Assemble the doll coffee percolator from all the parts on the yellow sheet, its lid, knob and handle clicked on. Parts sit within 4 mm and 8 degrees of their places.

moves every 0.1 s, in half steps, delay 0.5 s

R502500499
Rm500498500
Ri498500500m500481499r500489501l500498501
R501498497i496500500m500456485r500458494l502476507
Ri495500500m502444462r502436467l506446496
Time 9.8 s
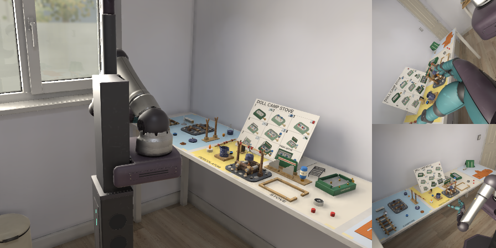C518 R456618667584507554554501416096t515488623i521606624m504606625r487607622l472604602e431552616

Rm502458456r503448447l507438468
Ri498500500m502481468r502475456l504461454
Rl502488462
Rm500498493
Rm500500495r500501495l501500494
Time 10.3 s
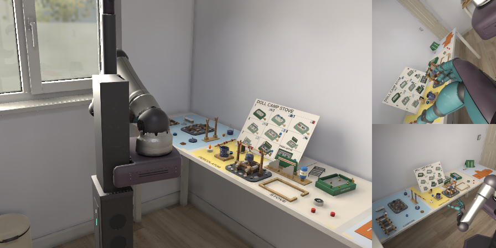C518 R456618667584507554554501416081t515488623i518606624m504562610r488564615l474579609e431552616

R504500498r500500498l500500498
R509500501503502501500r500500498
R518498501510502503500r500500498
R530498505517506504500r500500498
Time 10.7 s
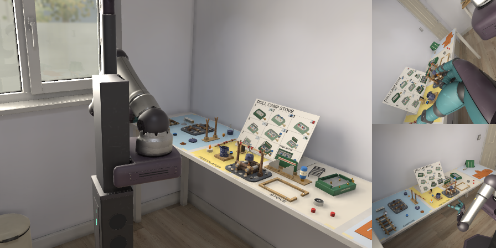C518 R456618667584507554554501416072t515488623i516605624m506543578r490539571l479539562e431552616

R543498506524508505500
R558498509529512508500r500501499
R573498509536514509500
R585496508545518510500e543484515
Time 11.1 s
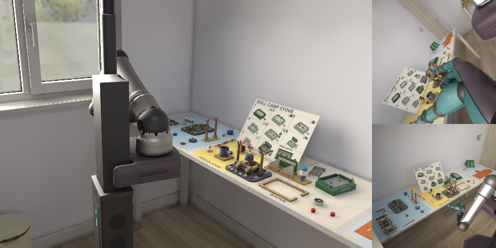C518 R457618667584506553553503415072t515488623i516605624m506544574r490540567l478539560e431552616

R599498505553522509500e550482516
R611498502560526510500e557480518
R622500498567530510500e560476515
R632500490572534507500e565474512
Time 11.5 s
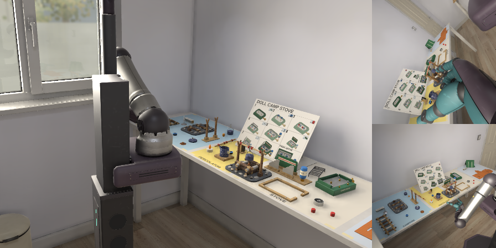C518 R465617668587501549548517414072t515488623i516605624m506544574r490540566l478539560e435550617

R641502481578540507500e570472508
R648504470584546505500e575470504
R652508460590550502500e578470501
R655510450594556498500e580468495
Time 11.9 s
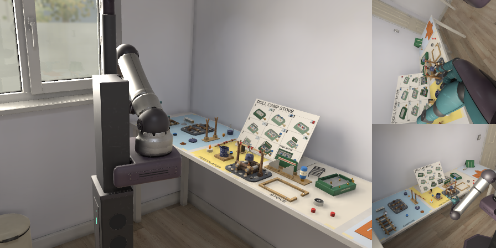C518 R482617668593491535535546419072t515488623i516605624m506544574r490540566l478539560e444546619

R655514439597562495500e582468490
R654516429600568492500e582468484
R651518419603574488500e583466477
R646520413604578486500e581466471
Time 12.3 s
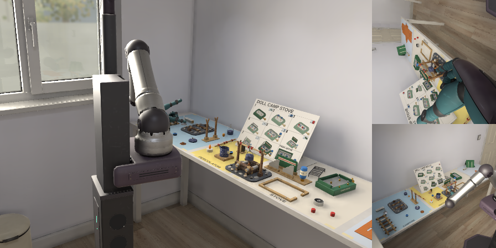C518 R506617663598483506517579442072t515488623i516605624m506544574r490540566l478539560e456541620

R638522405605584483500e579466466
R632524401606588479500e577466460
R625524398604592475500e573468455
R618522396603596473500e567468451
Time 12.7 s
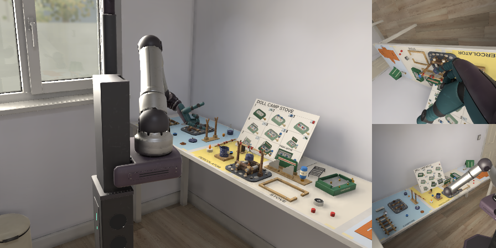C518 R531620651591487461509599488072t515488623i516605624m506544574r490540566l478539560e469536617

R611518397600598470500e561470447
R604514395599600468500e555470443
R599510397597600467500e549472441
R594506397594600466500e542474440
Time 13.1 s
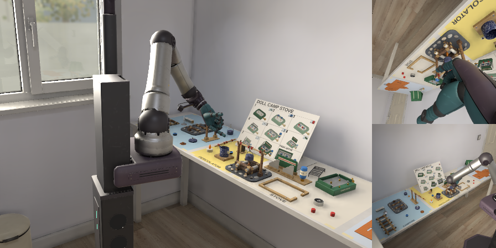C518 R552625633561513422528589537072t515488623i516605624m506544574r490540566l478539560e482530611

R588500397590600466500e536476440
R583494397585598465500e531478442
R576488400582594467500e522480443
R570482400577590467500e517482446
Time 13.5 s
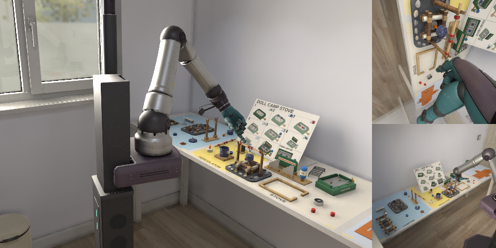C518 R567630616520552417568553550072t515488623i516605624m506544574r490540566l478539560e491526602

R566478402573586468500e514482449
R558474403569582468500e511484452
R552474405563576470500e506486457
R546472410558570472500e503488460
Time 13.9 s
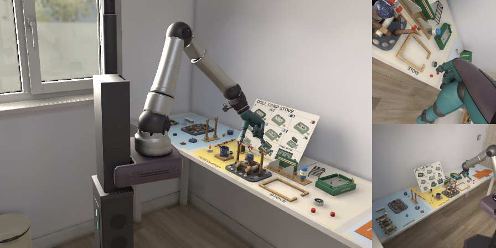C518 R580631601495585448596518521072t515488623i516605624m506544574r490540566l478539560e496522592

R539472415552562474500e501490465
R531472423547556477500e501492470
R526474431539548480500e498492475
R519478440534540482500e498494479
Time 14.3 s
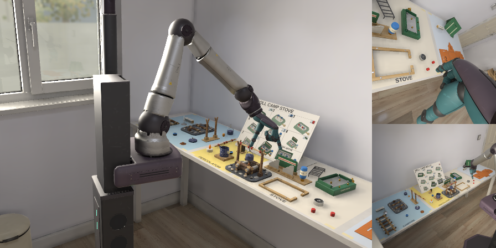C518 R590628587497599488597500477072t515488623i516605624m506544574r490540566l478539560e498519584

R515482451526532485500e498496484
R510484461521524487500
R506488472514518492500
R502494484
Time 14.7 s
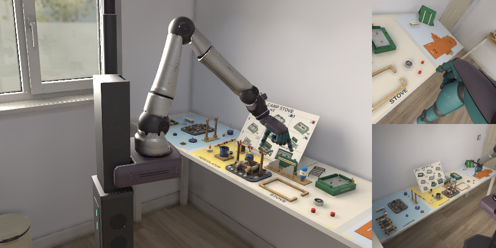C518 R596624575512598514584498446072t515488623i516605624m506544574r490540566l478539560e498517578

hold
hold
hold
hold
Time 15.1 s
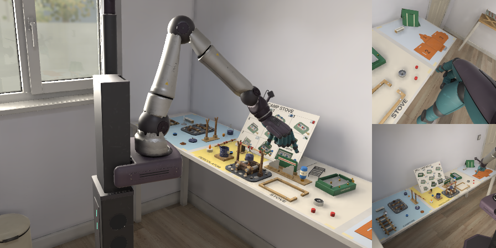C518 R599621569522595524574499433072t515488623i516605624m506544574r490540566l478539560e497517576

hold
hold
R497498497
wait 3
R501500497t500501500i500499500
R513518501502504499500t500512501i499489501
R529540503502510499500t500511501
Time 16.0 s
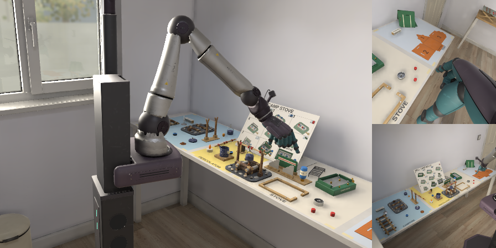C518 R599621568523594525573500432072t515488623i516605624m506544574r490540566l478539560e497517576

R547566509502522499500t500513500i500485496
R559582513501532497500t500511494i500486489
R564592515501540497500t500513487i501486484
R569596515500546496500t501515489i500492496
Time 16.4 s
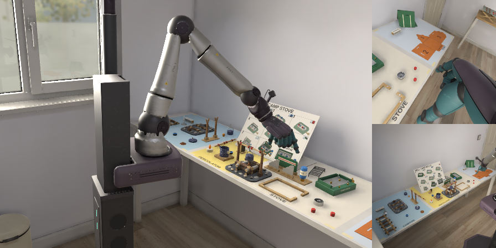C518 R599621568523594525573500431067t515491624i515602625m506544574r490540566l478539560e498517576

R569596515500548496500t501522495i502483497m500500498r500500498l501500498
R569596515500548496500t500502495i500500497m501500500r500499500l501500500
R569598515501548497500t498497495i500503494r500500501e579618563
R571598514501548497500t500492495m500500501r500500501l500500501e579620546
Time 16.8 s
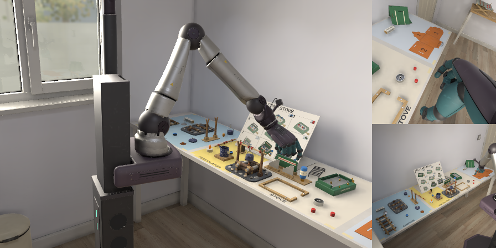C518 R608633569527594522561500421039t515508619i515581615m506544574r490540566l478539560e511527591

R571598514501548497500t500496497
R571596514501546497500
R566590514501542497500
R562582514501538497500
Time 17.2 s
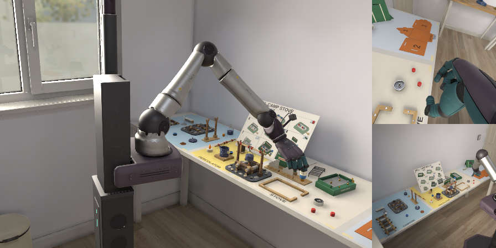C518 R620649572534593513538500408026t516519610i516576610m507544574r490540566l479539559e524545606

R552568511501528497500
R542556507
R526536505
R512518502502502499500
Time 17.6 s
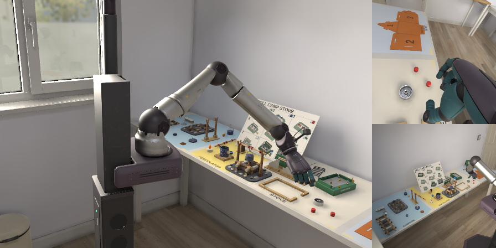C518 R632665574537593504513500401032t516515607i516579609m506544574r490540566l479539560e537565610

hold
hold
hold
hold
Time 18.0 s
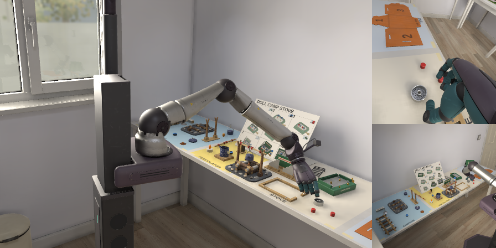C518 R640675575538592500500500400032t516515607i516579609m506544574r490540566l479539560e544579608

hold
R501498497
R501496497
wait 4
R511512500
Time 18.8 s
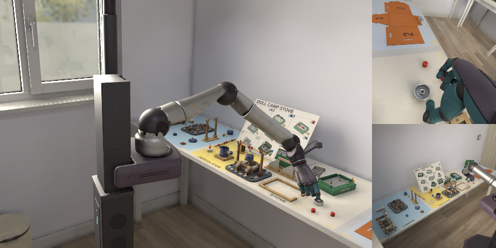C518 R641676575539592500500500400032t516515607i516579609m506544574r490540566l479539560e545580608

R524524501
R529538501
R526542500
R514538498
R506532500
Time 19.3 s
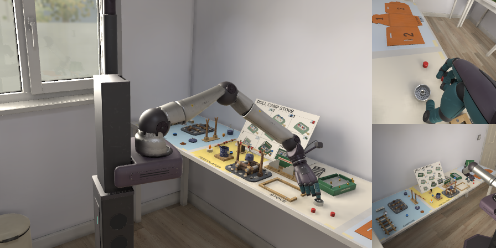C518 R641676575539592500500500400032t516515607i516579609m506544574r490540566l479539560e545580608

R502520499
R499510498
hold
hold
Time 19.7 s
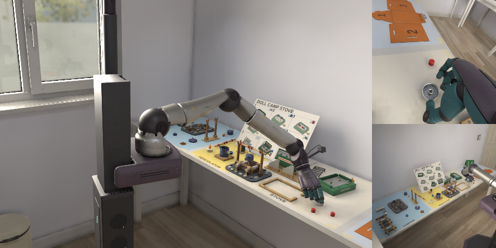C518 R646682575538592500500500400032t516515607i516579609m506544574r490540566l479539560e548588605

hold
hold
Rt501505499i501495499
hold
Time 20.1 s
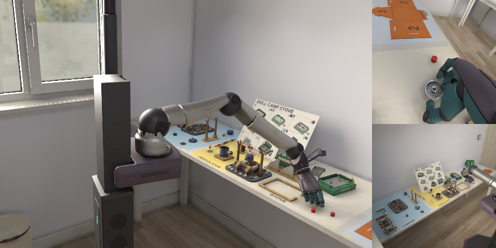C518 R646685575539592500500500400032t516515607i516579609m506544574r490540566l479539560e549590605

hold
Rt500504500i500495500
Ri500495500
Rt500503500i500495500
Rt500498500i500499500
Rt500501499i500498499m500500499r500500499l500500499
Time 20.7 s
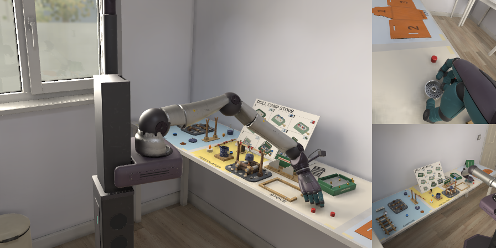C518 R646685575539592500500500400025t516519607i516575608m506544574r490540566l479539560e549590605

Rt500504499i501495498m500500497r500500497l501500497
Rt501506499
Rt501506499i501493498m500500497r500500497
Rt501507498m500500497r500500497l501500497
Rm500500497
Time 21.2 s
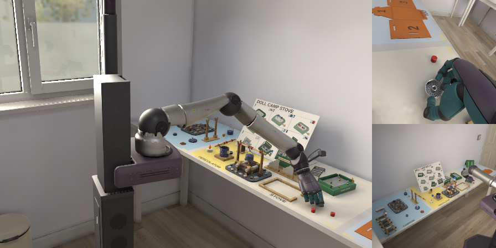C518 R646685575539592500500500400023t516520607i517571608m506544574r490540566l479539560e549590605

Rm500500497r500500497
Rm500500497r500500497l500500498
hold
R499496498m500500497r500501497l500501498
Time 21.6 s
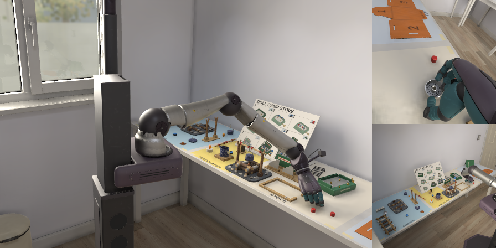C518 R646685575539592500500500400021t517521607i517570607m506544571r490540563l479539557e549590605

R495480498
R488460498m500500497l500501499
R477434496
R468412496m500501498r500501499l500501499
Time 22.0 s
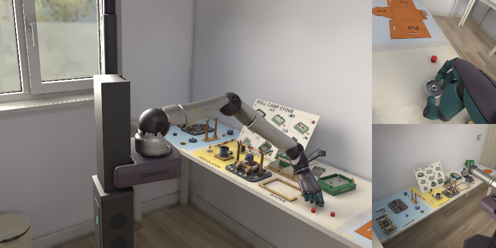C518 R646685575539592500500500400020t517522607i517570608m506544567r490540559l479539554e549590605

R457394494
R447382491
R442378491r499501499l500501499e445388507
R442380491e442394502
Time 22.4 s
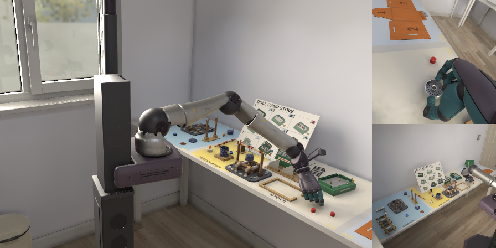C518 R645681575539592500500500400020t517522607i517570608m506544564r490541557l479540552e547586606

R447388491e445404497
R451400492e446418496
R458416493e454434493
R465434493e462448492
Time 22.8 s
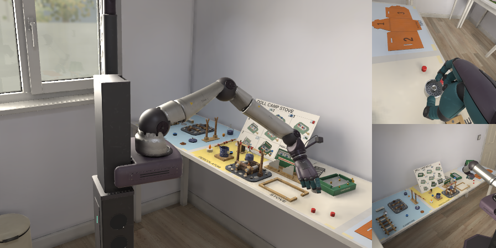C518 R638665575539592500500500400021t517522607i517570608m506545562r490541556l478541551e539568609

R477458496
hold
R495492498
hold
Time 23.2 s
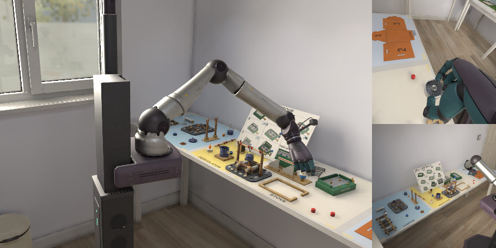C518 R630647574539592500500500400021t517522607i517570608m506545562r490542556l478542551e530554608

hold
B501502501
B503508504
B506517509
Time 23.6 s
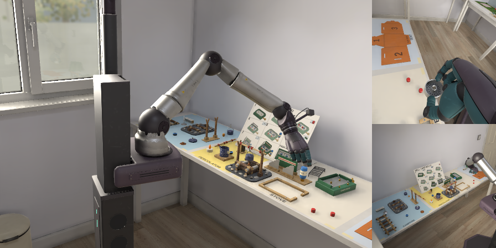C518 R626640573539592500500500400021t517522607i517570608m506545562r490542556l478542551e527549608

B509526515
R497498503 B512535519
B514543523
B516549527
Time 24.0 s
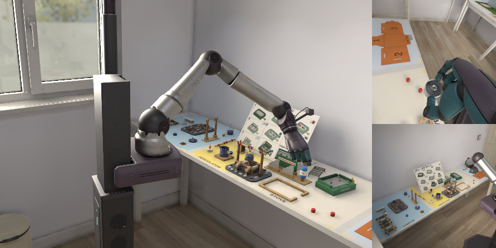C518 R626640575539592501500500400021t517522607i517570608m506545562r490542556l478542551e527549609

B518554530
B520559533
B521563535
B521566536
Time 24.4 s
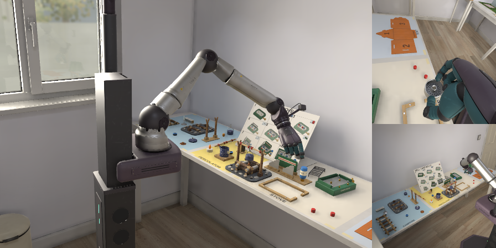C518 R623640599538592503506501400021t517522607i517570608m506545562r490542556l478542551e522549627

B521566536
B521566536
B521564536
B520562534
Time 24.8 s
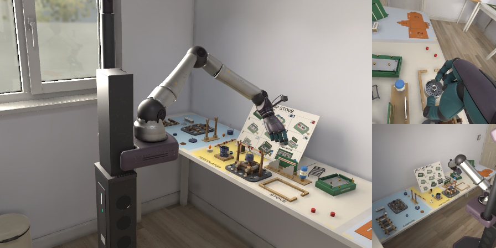C518 R614640640538592506516500401021t517522607i517570608m506545562r490542556l478542551e511549659

B519558532
Rt499506498i501492497r500501500 B517553529
B516547526
B514539522
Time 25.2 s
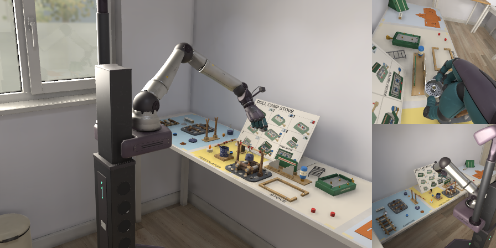C518 R599640686537592510526500403021t517522607i517570608m506545562r490542556l478542551e494549693

B511531518
B508523513
B505515508
hold
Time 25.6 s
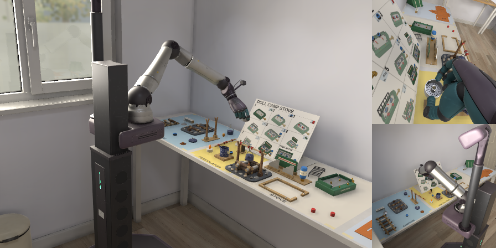C518 R581640725536592514535500406021t516522607i517570608m506545562r490543556l478542551e478549720

hold
hold
R484486515 B500501500
R469476536500498500500
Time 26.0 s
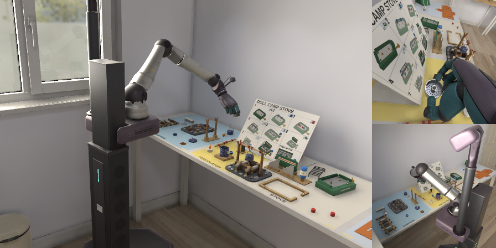C518 R575640738536592515538500408021t516522607i517570608m506545562r490543556l478542551e470549731

R455474553500484500500
R450484557500470500500
R447498560500460500500
R445508561500454500500
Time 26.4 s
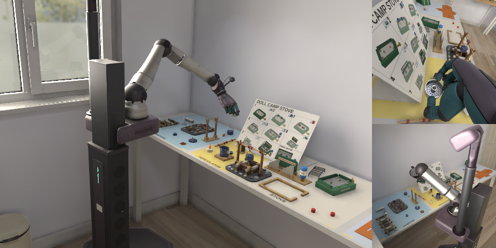C518 R575640738535592515538500408021t516522607i517570608m506545562r490543556l478542551e470549732

R446514563502452499500
R446518563503452501500
R446520563503452501500
R448520562501452502500
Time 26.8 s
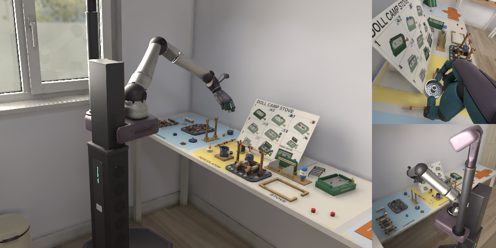C518 R567637748533592519550500413021t516522607i517570608m506545562r490543556l478542551e463546732

R447522560500452500500
R447522560500452500500
R447524560502452499500
R449522562503452501500
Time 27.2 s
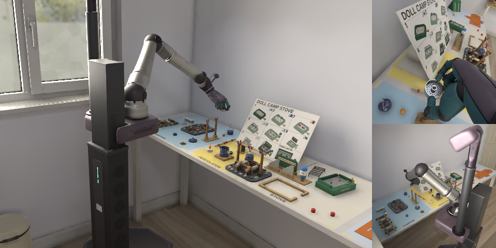C518 R558639760527592528571501430021t516522607i517570608m506545562r490543556l478542551e457543731

R449522562503452501500
R448522562503452501500
R448522562500452500500
R448522562500452500500
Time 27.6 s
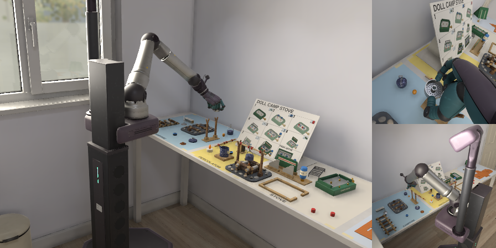C518 R549643770518592534587501451021t516522607i517570608m506545562r490543556l478542551e453542731

R449522562500452500500
R450522563503452501500
R448522564503452501500
R448522564503452501500
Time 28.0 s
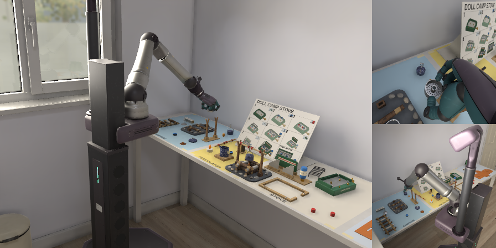C518 R541647781508592538597501477021t516522607i517570608m506545562r490543556l478542551e453542731

R448522562502452499500
R448522564502452499500
R448522564503452501500
R448524564501450502500
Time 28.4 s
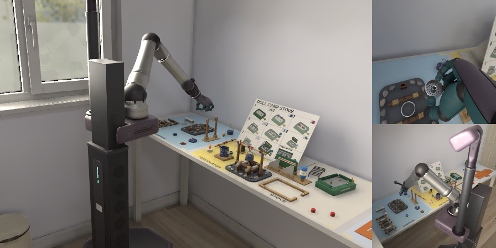C518 R532651792497592539600501504021t516522607i517570608m506545562r490543556l478542551e456542730

R450522563501452502500
R448522564503452501500
R448524564503456501500
R449524562503460501500
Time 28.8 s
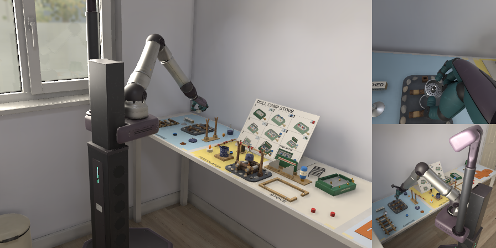C518 R523655803487592537595501530021t516522607i517570608m506545562r490543556l478542551e463544730

R455526555502474499500
R462524546502486499500
R473518528
hold
